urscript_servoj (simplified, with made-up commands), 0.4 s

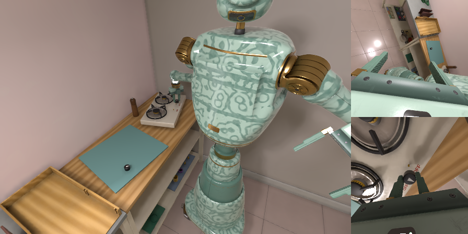R joints -43 3 83 83 76 -98 -129, -190 -572 103, 1 0 -100, -95 32 -1, 32. L joints -35 45 68 140 -108 106 -27, 260 368 464, 53 -52 -67, -31 -85 41, 110. Torso joints 489. Base. Camera 686 335 842, -56 -59 -58, -70 71 -6
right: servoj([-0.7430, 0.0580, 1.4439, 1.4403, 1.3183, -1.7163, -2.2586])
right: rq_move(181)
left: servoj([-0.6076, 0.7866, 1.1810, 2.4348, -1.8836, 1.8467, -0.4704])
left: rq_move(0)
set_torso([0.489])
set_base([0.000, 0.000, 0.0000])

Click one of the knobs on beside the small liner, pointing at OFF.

right: servoj([-0.7362, 0.0630, 1.4390, 1.4148, 1.2984, -1.6905, -2.2827])
right: rq_move(204)
set_base([0.000, 0.000, 0.0001])
